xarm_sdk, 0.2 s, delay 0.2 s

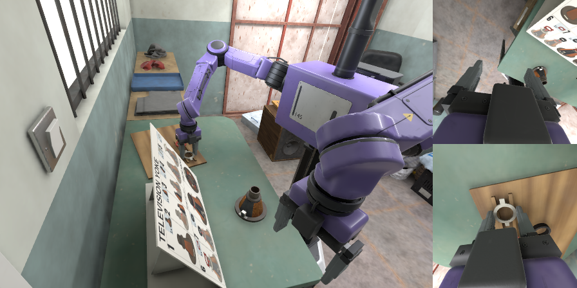R 457 -308 29, 0 0 -100, 100 -8 0, 49. L 550 300 281, 0 0 -100, 0 -100 0, 94. Base. Camera 813 385 638, -48 -66 -58, -84 54 7
right.set_servo_cartesian([456.5, -308.1, 29.3, -179.9, 0.0, 85.5])
right.set_gripper_position(439)
left.set_servo_cartesian([550.3, 299.9, 280.8, 180.0, 0.0, 0.0])
left.set_gripper_position(850)
base.move(0.0, 0.0, 0.0)

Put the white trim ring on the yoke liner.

right.set_servo_cartesian([447.5, -256.6, 67.5, -179.9, -0.1, 85.5])
right.set_gripper_position(349)
left.set_servo_cartesian([550.2, 299.9, 280.9, 180.0, 0.0, 0.0])
